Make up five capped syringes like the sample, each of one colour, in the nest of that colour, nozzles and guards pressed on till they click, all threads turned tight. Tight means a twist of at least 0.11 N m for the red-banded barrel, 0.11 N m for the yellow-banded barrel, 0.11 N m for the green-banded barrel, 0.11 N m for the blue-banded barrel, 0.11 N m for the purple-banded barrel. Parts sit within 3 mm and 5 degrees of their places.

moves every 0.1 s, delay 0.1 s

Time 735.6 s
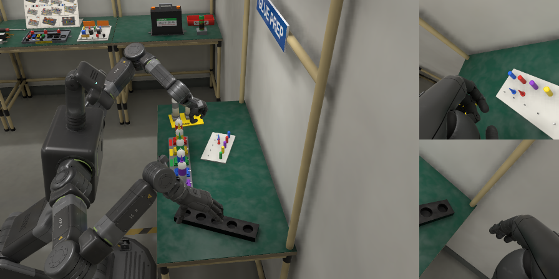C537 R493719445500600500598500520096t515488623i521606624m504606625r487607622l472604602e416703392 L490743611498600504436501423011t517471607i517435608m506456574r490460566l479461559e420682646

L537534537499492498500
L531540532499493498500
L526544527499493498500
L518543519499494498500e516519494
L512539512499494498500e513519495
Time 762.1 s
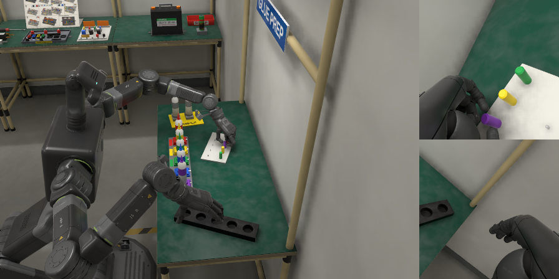C537 R493719445500600500598500520096t515488623i521606624m504606625r487607622l472604602e416704392 L519781615500600500422500562015t518474607i518432608m506457574r490460566l478461560e428714647

hold
Lt500495499i500505500
hold
Lt500496500i500505500
Lt500498500i501505500
Li501505500
Lt500498500i501505500
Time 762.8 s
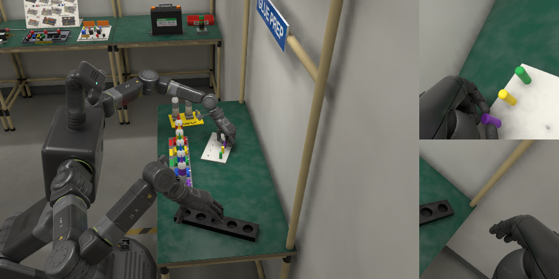C537 R493719445500600500598500520096t515488623i521606624m504606625r487607622l472604602e416704392 L519781615500600500422500562005t518469606i518440608m506457574r490460566l478461560e428714647

Lt500497500i500505500
Lt500499500i500501500
Lt500499498i500502498r500500499l500500499
Lt501496497i501504497m500500497r500500497l501500497
L499494500i501505497
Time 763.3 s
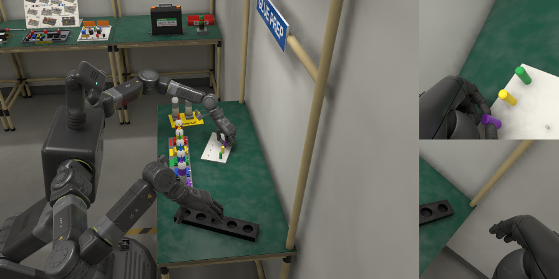C537 R493719445500600500598500520096t515488623i521606624m504606625r487607622l472604602e416704392 L519781615500600500422500562003t517468606i518442608m506457574r490460566l478461559e428714647

L499485500t501495499i501505498m500500497r500500497l501499497
L498472498i501506498m500500497r500500497l501499497
L495461494t500496498m500500497r500500497e495479503
L490453486m500500497r500500497l500500498
L483451477
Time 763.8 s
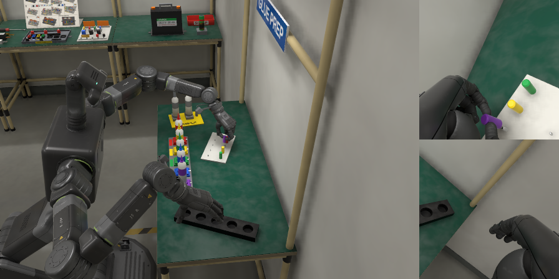C537 R493719445500600500598500520096t515488623i521606624m504606625r487607622l472604602e416704392 L517767613500600500422500562002t518467606i519442608m506457568r490460560l479460554e425706649

L476454468i501506497m500500497r500499497l500500498
L472458462
L469464457m500500497r500499498l500499498e490477502
L467469455
L466474453m500499498r500499499
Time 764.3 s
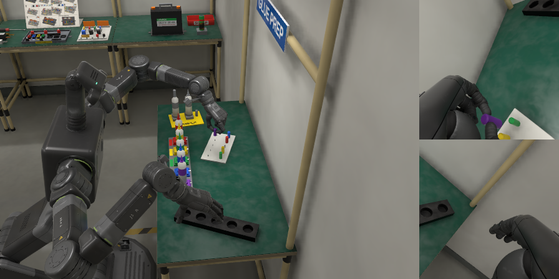C537 R493719445500600500598500520096t515488623i521606624m504606625r487607622l472604602e415703392 L504747594501600500422500562002t518467606i519442608m506457564r490459557l478459552e419695651

L465478451
L465481450m500499499r499499499l500499499
L464484450e505479490
L464488450
L465491451
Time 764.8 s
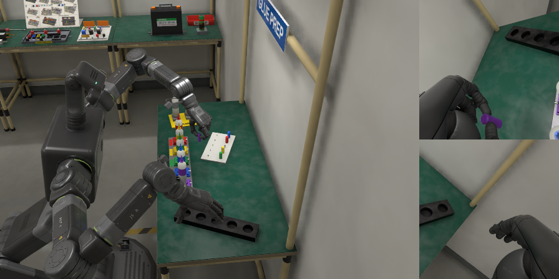C537 R493719445500600500598500520096t515488623i521606624m504606625r487607622l472604602e415703392 L487739569501600500422500562003t518467606i519442608m506455563r490458556l478458551e421686647

L468493455
L472495461
L477497470e511486484
L482498477e508487487
L489498486
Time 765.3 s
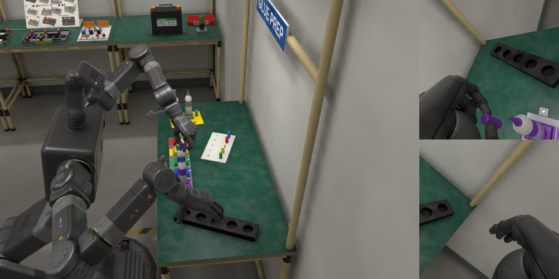C537 R493719445500600500598500520096t515488623i521606624m504606625r487607622l472604602e416704392 L474737551500600500422500562003t518467606i519442608m506455563r490458556l478458551e426679639

L494499494
hold
hold
hold
hold
hold
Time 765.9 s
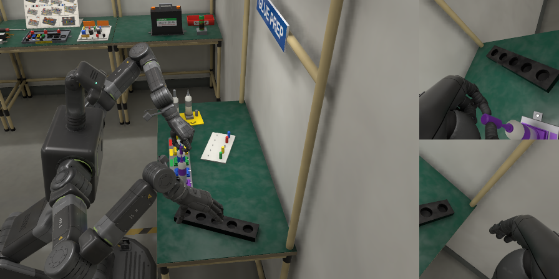C537 R493719445500600500598500520096t515488623i521606624m504606625r487607622l472604602e416703392 L473737549500600500422500562003t518467606i519442608m506455563r490458556l478458551e427678638

L499498501
hold
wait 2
L499504501501499497500
L499510501501499495500
L498514501
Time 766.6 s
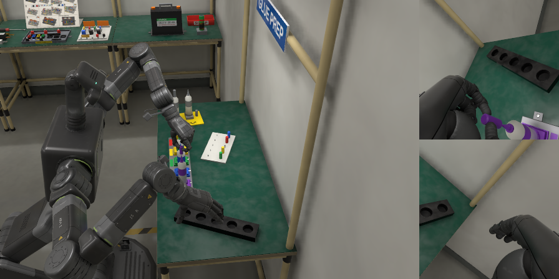C537 R493719445500600500598500520096t515488623i521606624m504606625r487607622l472604602e416703392 L473737549501600500421501562003t518467606i519442608m506455563r490458556l478458551e427678638

L498515501500500498500
L499514501
L499512501
L499509501
L498507501
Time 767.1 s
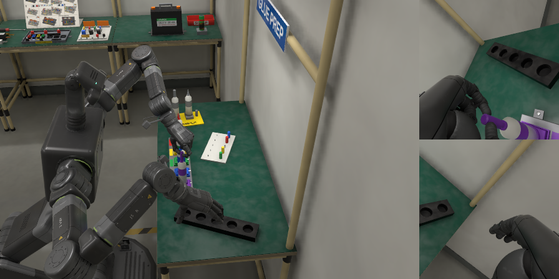C537 R493719445500600500598500520096t515488623i521606624m504606625r487607622l472604602e416703392 L473745549505600501421503562003t518467606i519442608m506455563r490458556l478458551e429682638

hold
hold
hold
Lt499497499i500505497r500499500
Lt500499499i500502499
